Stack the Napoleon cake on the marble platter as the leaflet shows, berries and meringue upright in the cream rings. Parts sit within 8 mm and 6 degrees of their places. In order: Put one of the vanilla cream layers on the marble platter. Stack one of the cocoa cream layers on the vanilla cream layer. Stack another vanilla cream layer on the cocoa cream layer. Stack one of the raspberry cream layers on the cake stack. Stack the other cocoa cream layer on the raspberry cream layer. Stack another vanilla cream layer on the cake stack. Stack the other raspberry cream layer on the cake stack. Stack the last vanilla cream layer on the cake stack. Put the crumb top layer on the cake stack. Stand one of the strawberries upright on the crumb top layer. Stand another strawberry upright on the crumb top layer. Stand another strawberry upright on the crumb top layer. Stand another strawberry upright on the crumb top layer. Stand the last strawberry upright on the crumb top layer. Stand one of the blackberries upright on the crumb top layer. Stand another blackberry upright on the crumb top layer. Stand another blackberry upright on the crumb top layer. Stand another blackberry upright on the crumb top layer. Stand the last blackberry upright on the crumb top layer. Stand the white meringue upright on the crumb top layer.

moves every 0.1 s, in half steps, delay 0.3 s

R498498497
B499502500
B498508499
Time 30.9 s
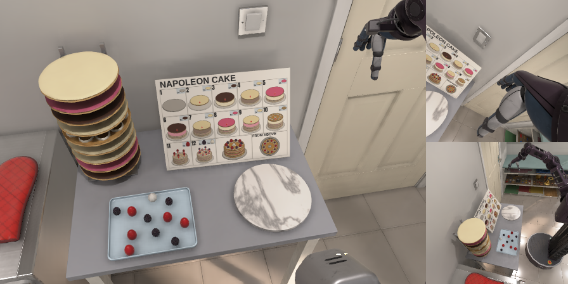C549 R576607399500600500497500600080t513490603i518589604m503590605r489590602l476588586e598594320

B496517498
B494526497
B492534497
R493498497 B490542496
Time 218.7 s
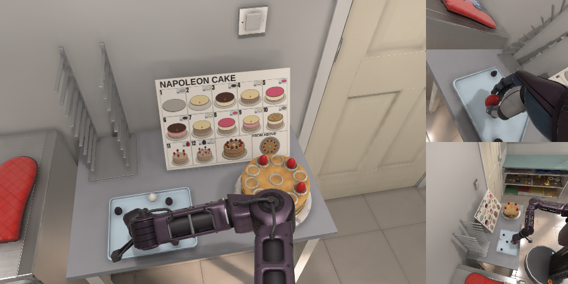C549 R450707354500600500447500585021t513522605i520556606m505556605r492535552l482533547e533651334

R602472548e584472463
R600472549
R600472549
R602474548
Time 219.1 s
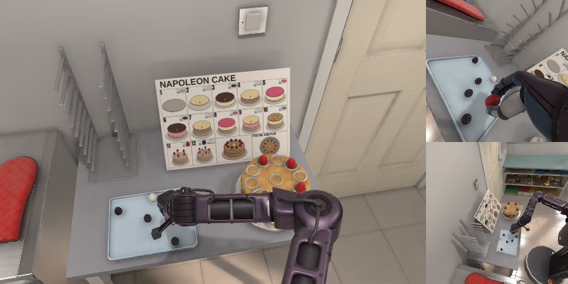C549 R469703363500600500447500585021t513522605i520556605m505556605r492535551l482533547e547647329

R600474546
R603476549e543484464
R603480549e533490471
R599486547e527494475
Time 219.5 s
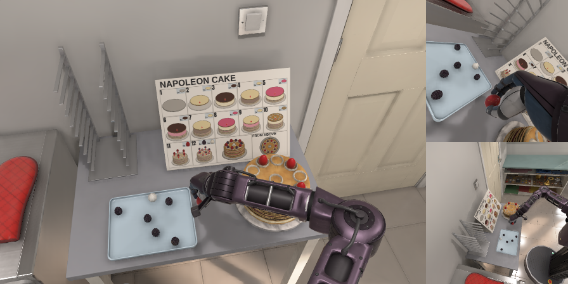C549 R490697373500600500447500585021t513522605i520556605m505556605r492535551l482533547e561643321

R594494543
R575502537
R550508524
R527508511
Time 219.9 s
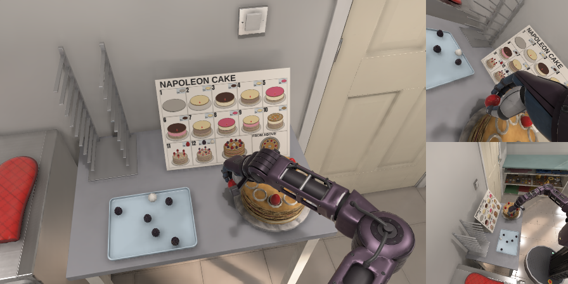C549 R512693383499600500447500585021t513522605i520556605m505556605r492535551l482533547e569641314

R509502503t501506498
hold
hold
hold
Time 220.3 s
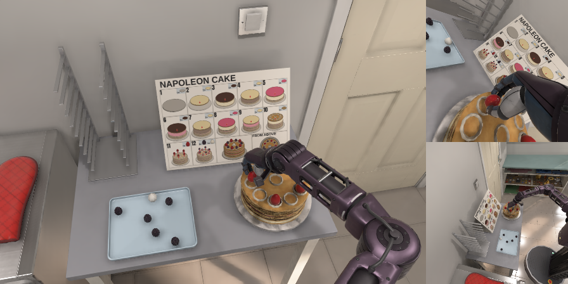C549 R524694388499600500447500585021t513522605i520556605m505556605r492535551l482533547e571643312

hold
hold
R496498498
R495498496
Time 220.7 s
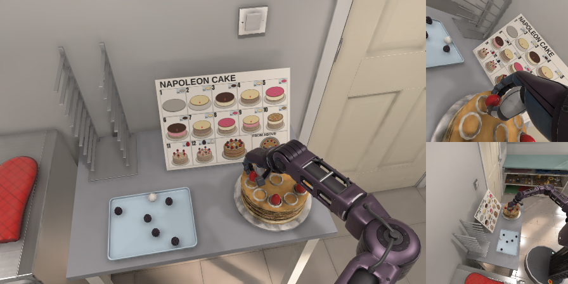C549 R524694388500600500447500585021t513522604i520556605m505556605r492535551l482533547e571643312

hold
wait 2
R499506498
R499514498
R498520497
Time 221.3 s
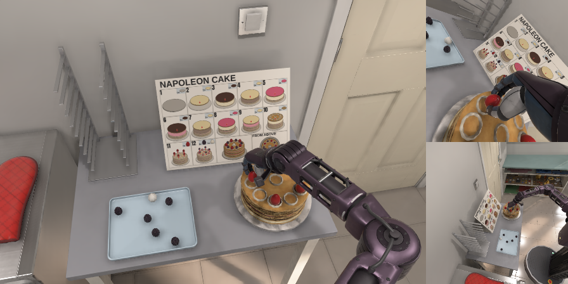C549 R523694388500600500447500585021t513522604i520556605m505556605r492535551l482533547e571643312

R498520497
R498516497
R499512498t500504499
Rt500501500i500499500m500499500
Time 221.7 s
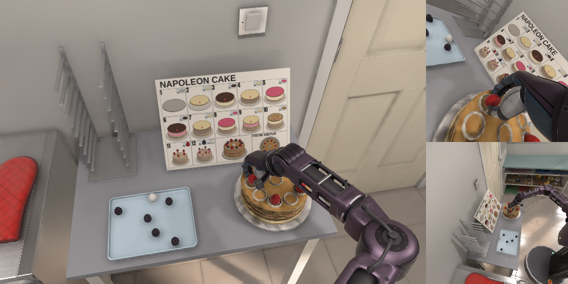C549 R523698388500600500447500585021t513522604i520556605m505556605r492535551l482533547e571644312

Rt500499500i500501500m500501500
Rt500497500i500503500m500503500
Rt500496500i500504500m500504500
hold
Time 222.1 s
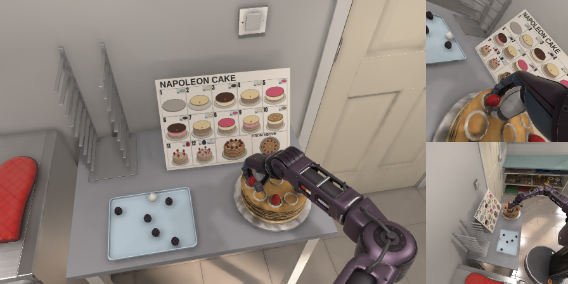C549 R524700388500600500447500585022t513522604i520557606m505556606r492535551l482533547e571645312

Rm500503500r500500501l500500501
Rr500500502
R498496497m500501500l501499502
R498486497r500500502l500500501
R496472498l500500501
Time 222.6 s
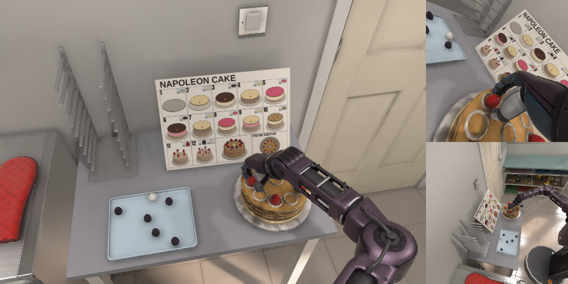C549 R524700388500600500447500585031t513518604i520561606m505561606r492535552l482533547e571645312

R491456494l500500501
R482448488r500499501
R458462473l501500501
R432484456e497482502
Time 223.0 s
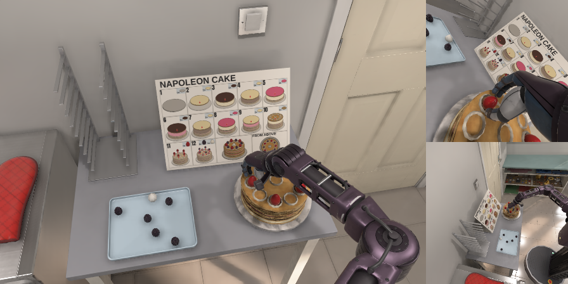C549 R523696388500600500447500585031t513517604i520561606m505561606r492535554l482533549e571644312

R413504445r500500501e489484509
R402516440
R401528438
R404534439
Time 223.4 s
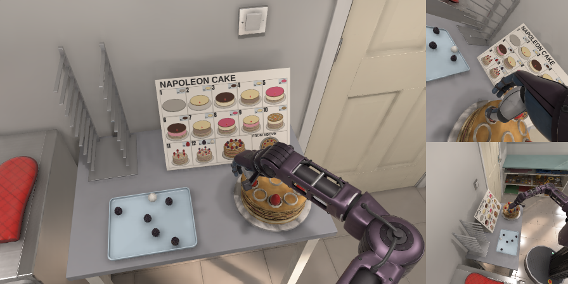C549 R514690382500600500447500585031t513517605i520561606m505561606r492534555l482533550e571640312

R405540441
R405544441
R405546441
R409546443e437532539
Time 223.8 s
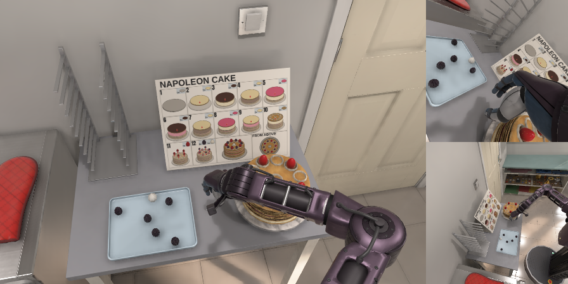C549 R494696370500600500447500585031t513517605i520561606m505561606r492534556l483533550e566641317

R421550450
R436552458
R462546475
R483536489
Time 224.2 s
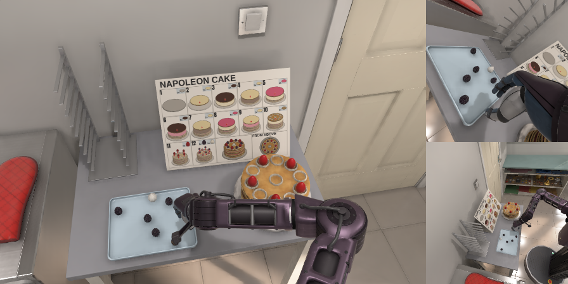C549 R475706358500600500447500585031t513517605i520561606m505561606r492534556l483533550e555647325

R495520496
R499508498
hold
hold
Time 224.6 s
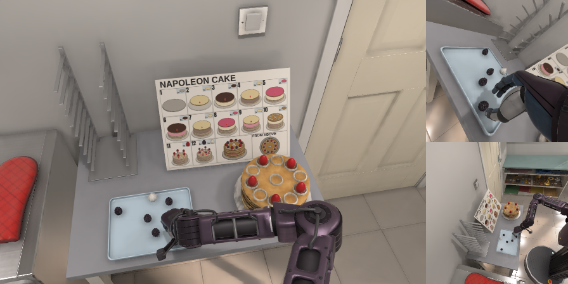C549 R468715354500600500447500585031t513517605i520561606m505561606r492534556l483533550e547656328

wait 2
R499508498
R500518500
R500528500
R499534498
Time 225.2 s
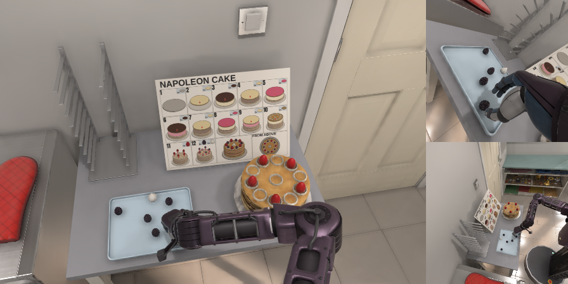C549 R468715354500600500447500585031t513517605i520561606m505561606r492534556l483533550e547656328

R499534498
R499526498
hold
hold
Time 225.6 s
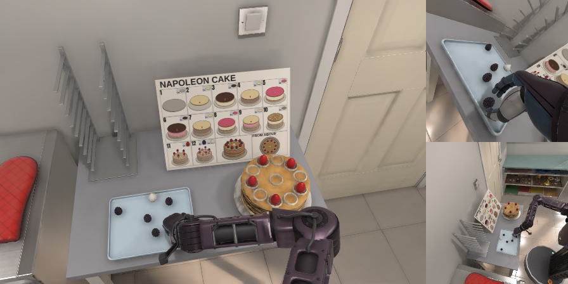C549 R469721354500600500447500585031t513517605i520561606m505561606r492534556l483533550e547660328

hold
R497500499t500505500i500494500m500494500
Re497494502
Rt499505500i500494500m500494500
Rt500505500i500494500m500494500
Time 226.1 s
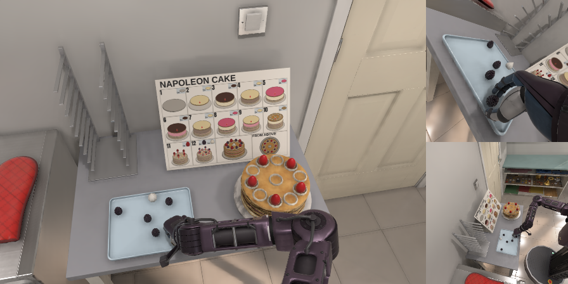C549 R469724354500600500447500585031t513518605i520561606m505561606r492534556l483533550e547662327

R499500498t500504500i500494500m500494500
Rt500500499i500497500m500496500
Rt500505499i499497499m500498499r500500499
Rm500499498r500500497l500500498
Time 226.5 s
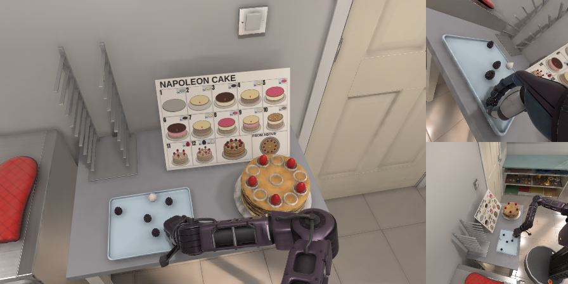C549 R469724354500600500447500585018t513522605i520553606m505553606r492534556l483533550e546661328

R499494498t501508499i499497499m500498499
R497480499t501507499m500497499l500500498
R500458500r500500498
R504436499
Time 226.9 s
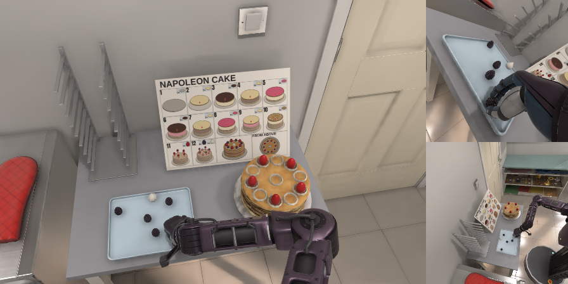C549 R469724354500600500447500585017t512522605i520552606m505553605r492534553l482533548e547661328

R525428505l500501499
R552430513e552440480
R577440518
R589446522
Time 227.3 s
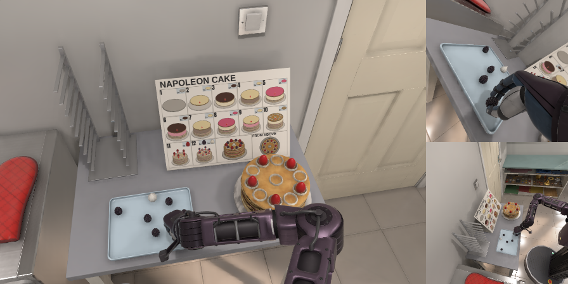C549 R470714354500600500447500585017t513522605i520552606m505553606r492534552l482533547e548657328

R596448525
R599450526
R598452524
R599456526
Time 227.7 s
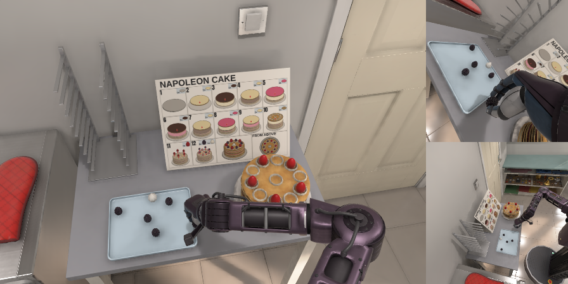C549 R486702359500600500447500585017t513522605i520552606m505553606r492534551l482534547e561646321

R603460528e546480443
R605468528e542486443
R606478526e535494448
R607488527
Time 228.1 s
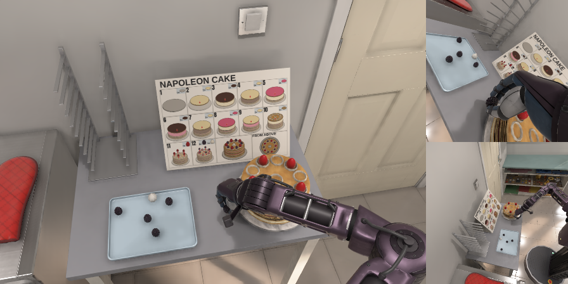C549 R507692364499600500447500585017t513522605i520552606m505553606r492534551l482534547e574640308

R607494527
R607498527
R593504524
R573514519
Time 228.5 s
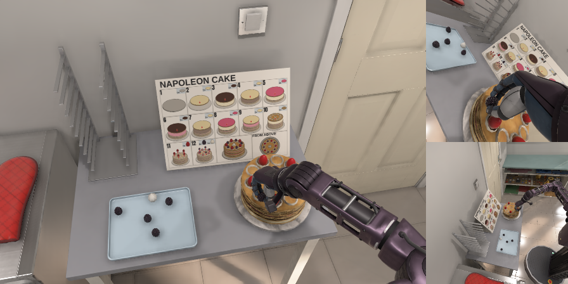C549 R533689370499600500447500585017t513522605i520552606m505553606r492534551l482534547e583639296

R544524512
R518528505
R503524501
R499512498501502497500
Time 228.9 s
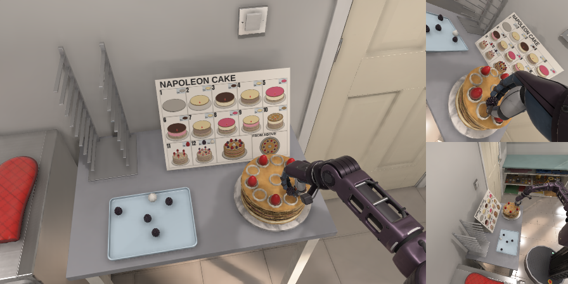C549 R549691374499600500447500585017t513522605i520552606m505553606r492534551l482534547e584642293

hold
hold
R497504499
R497512499
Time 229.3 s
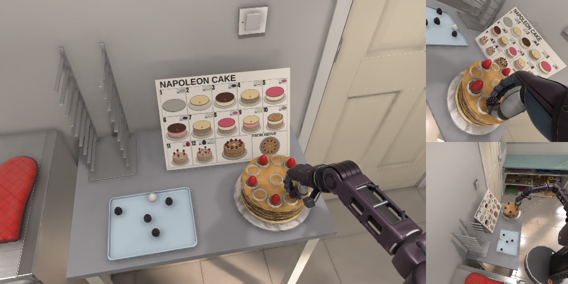C549 R550695375500600500448500585017t513522605i520552606m505553606r492534551l482534547e584643293

R496520501
R497520499
R497518499
R497512499t500505499i500497499m500498499
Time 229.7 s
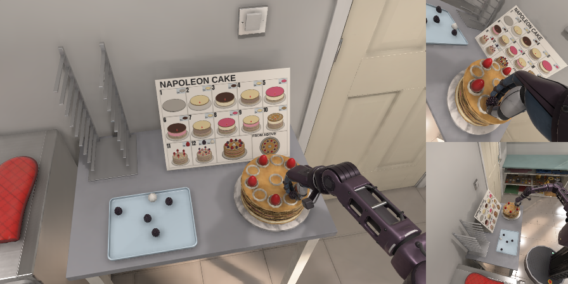C549 R549696375500600500448500585017t513522605i520552606m505553606r492534551l482534547e584644293

Rt500502500i500499500m500499500e500496500
R499500498t500499500i500501500m500501500
Rt500497500i500503500m500503500
Rt500495500i500505500m500505500
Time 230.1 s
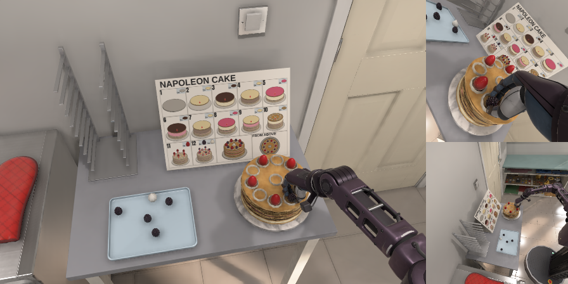C549 R549700375500600500448500585017t512522605i520552606m505553606r492534551l482534547e584645294

Ri500507500m500506500r500500502l500500501
Rt500500499i500504500m500504500l500499502
Rm500501499
R496496498i500500499r500500502
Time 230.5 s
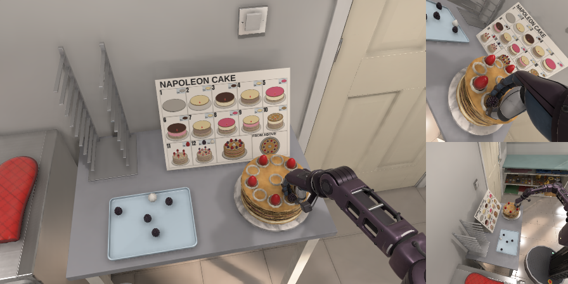C549 R549700375500600500448500585027t512518605i520558606m506558606r492534552l482534547e584644294

R496486498t500501500l500500502
R497472499r500500502
R491456501
R479448502t500498500i500502500m500503500
R452460503500500500500
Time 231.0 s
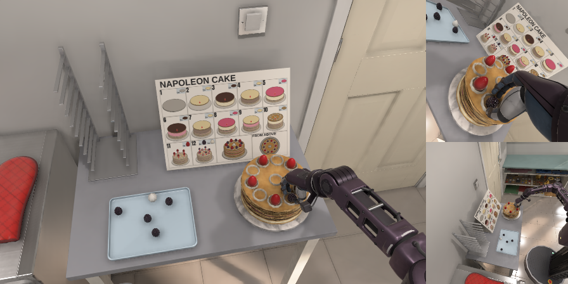C549 R549699375500600500448500585027t512519604i520559605m505559605r492534554l482533549e584644294

R423480508500502500500e481484532
R401494511e473482542
R386498513500504500500e463484553
R384500513e457488558
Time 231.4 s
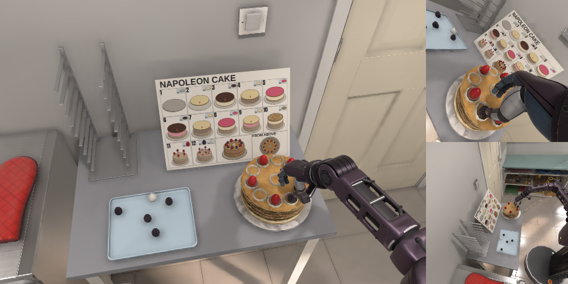C549 R545690375500600500448500585030t512518604i520561605m505561605r492534556l482533550e583641295

R381504512501504502500e447492564
R382510514501504502500e443494562
R382516514500504500500
R385524512500506500500
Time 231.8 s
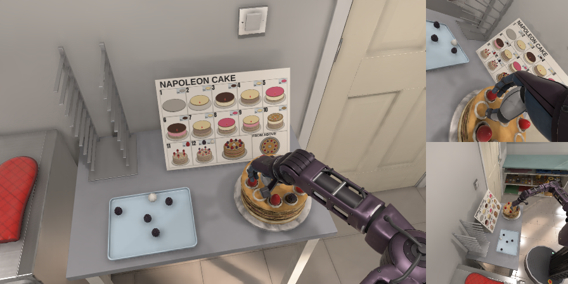C549 R520690379500600500450500587031t512517604i520561605m506562605r492534556l482533550e573637309

R388532512
R392538512501506502500
R390544511501506502500e415524549
R392544512502506499500e407524545
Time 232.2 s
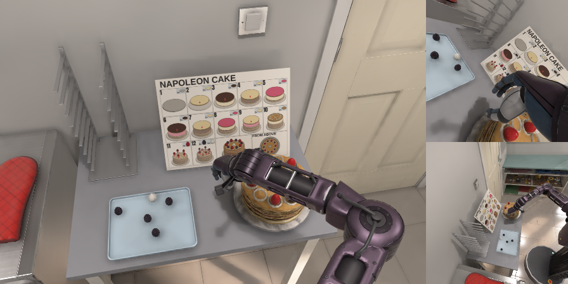C549 R499693382500600500453500588031t512517604i520561605m506562605r492534556l482533550e562638320

R396546509502506499500e407528538
R409550508
R428552507501504502500
R457548504
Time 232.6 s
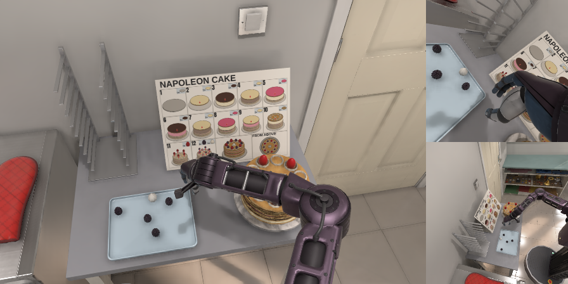C549 R477702385500600500457500590031t512517604i520561605m505562605r492534556l482533550e544642330

R484536501
R497520499502500499500
hold
hold
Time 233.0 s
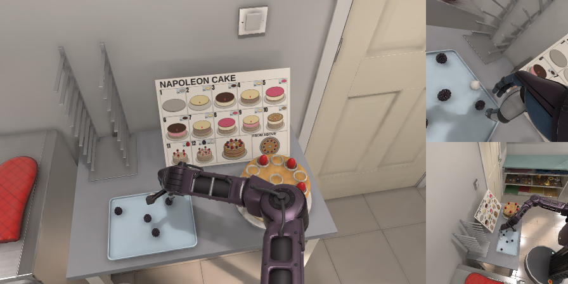C549 R462712387500600500459500591031t512517604i520561605m506562605r492534556l482533550e530650335

hold
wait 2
R501498497
hold
hold
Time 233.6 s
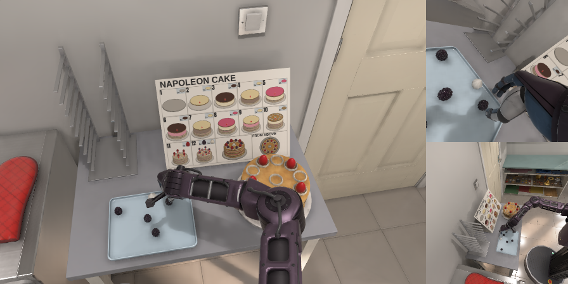C549 R462715387500600500459500591031t512517604i520561605m506562605r492534556l482533550e529652335

hold
R499508498
R498518497
R496530498
R496534498
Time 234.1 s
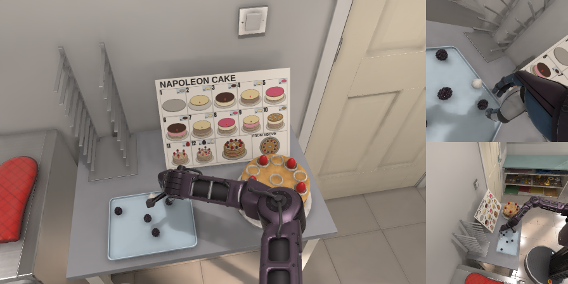C549 R462715387500600500459500591031t512517604i520561605m506562605r492534556l482533550e529652334

R498534497
R499526498e493512500
R499514498
hold
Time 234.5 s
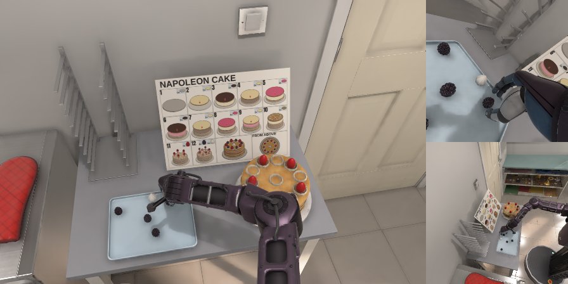C549 R462721386500600500459500591031t512517604i520561605m506562605r492534556l482533550e528655334

hold
Rt500505500i500496500m500495500
hold
Rt500505500i500496500m500495500
Rt500504500i500496500m500495500
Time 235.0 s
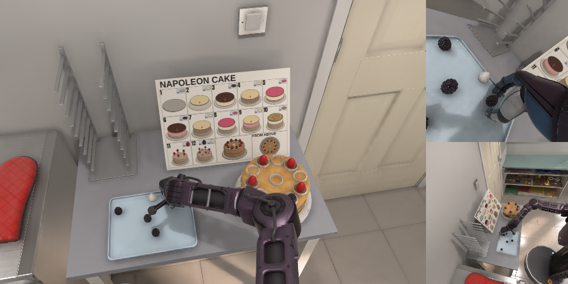C549 R462724387500600500459500591031t512517604i520561605m506562605r492534556l482533550e528657334

Rt500504500i500496500m500495500
Ri500496500m500495500
Rt500501500i499500500m500499500
Rt501504499i499499500m500499499r500500498l501500499
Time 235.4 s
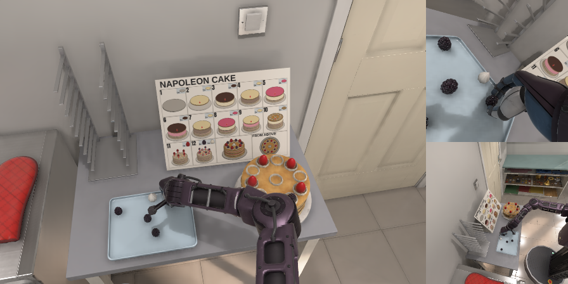C549 R462724387500600500459500591019t512523604i520556605m505555605r492534556l482533550e528657334

R499498498l501500498
R499486498t501506498i500497499m500497499r500500497
R499470498t500505499i500496499l500500498
R503446498
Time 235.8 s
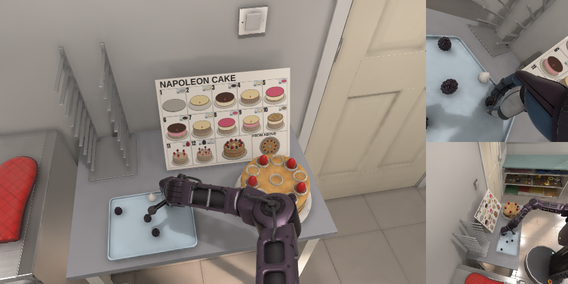C549 R462724387500600500459500591018t512523605i520555605m506553605r492534555l482533550e528657334

R514426503r500501498l500501498
R541424511500502500500e542446494
R567434518500504500500
R590442524500506500500
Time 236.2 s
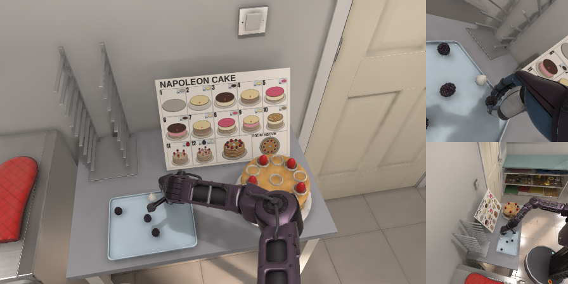C549 R462718387500600500459500591017t513524604i520554605m506553605r492534552l482533548e529654334

R596446525500506500500
R600444527499506498500
R599446526499506498500
R600452527e552476473
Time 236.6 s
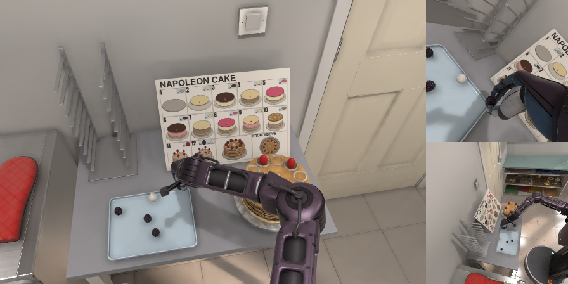C549 R475704390500600501461499592017t512524605i520554605m506553605r492535551l482534546e539645332

R605458528500506500500e549482472
R608468529500506500500e544490473
R608476529500506500500e536500478
R608486529e532508479
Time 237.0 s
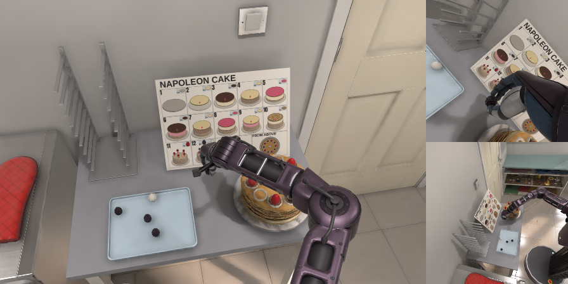C549 R496694396500600500465500594017t512524605i520554605m506553605r492535551l482534546e552639327

R611494529499504498500e523512484
R608498529502504499500e516512492
R603500528502504499500
R585508523
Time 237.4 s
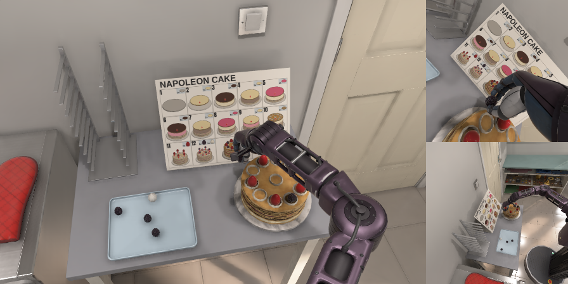C549 R519689402500600500468500595017t512524605i520554605m506553605r492535551l482534546e560639322

R563518516
R534526508501502497500
R511526502
R499518498
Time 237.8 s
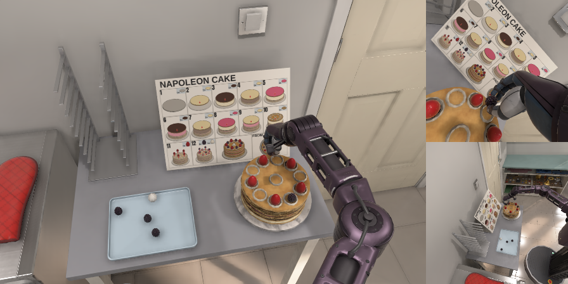C549 R540689407499600500471500596017t512524605i520554605m506553605r492535551l482534546e562642320

hold
hold
hold
hold
